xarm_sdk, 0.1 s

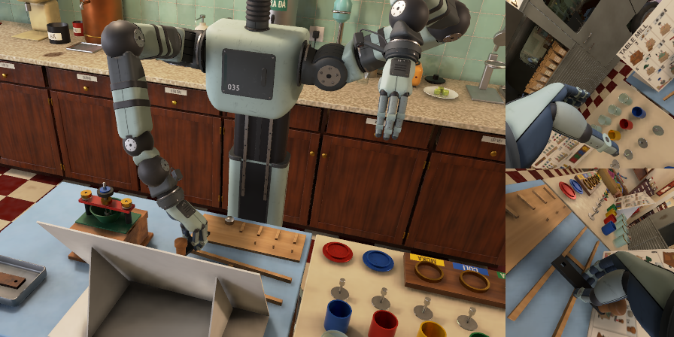R 467 -25 78, -1 0 -100, 22 98 -1, 15, tips 13 23 106, 18 51 106, 4 51 106, -8 34 56. L 438 344 444, 0 0 -100, -100 0 0, 81, tips 13 10 103, 18 -89 104, 3 -89 105, -11 -90 102. Base. Camera 1241 282 776, -84 -19 -51, -25 97 6
right.set_servo_cartesian([467.3, -24.9, 78.0, -179.7, -0.4, 167.4])
right.set_gripper_position(161)
right.move_thumb(12.9, 23.3, 105.6)
right.move_index(17.5, 51.5, 106.4)
right.move_middle(3.5, 50.9, 106.0)
right.move_ring(-8.2, 33.6, 56.0)
left.set_servo_cartesian([438.4, 344.4, 444.5, 179.9, -0.1, -90.0])
left.set_gripper_position(850)
left.move_thumb(12.6, 10.3, 103.3)
left.move_index(17.7, -89.0, 104.3)
left.move_middle(3.4, -89.5, 105.3)
left.move_ring(-10.6, -90.1, 102.1)
base.move(0.0, 0.0, 0.0)

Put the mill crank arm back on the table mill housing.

right.set_servo_cartesian([466.9, -49.4, 122.4, -179.6, -0.5, 157.1])
right.set_gripper_position(5)
right.move_thumb(12.3, 36.9, 101.9)
right.move_index(17.1, 45.7, 104.9)
right.move_middle(3.9, 42.1, 102.2)
right.move_ring(-8.3, 33.6, 56.0)
left.set_servo_cartesian([438.0, 344.0, 444.7, 179.9, 0.1, -90.0])
base.move(0.0, 0.1, 0.0)
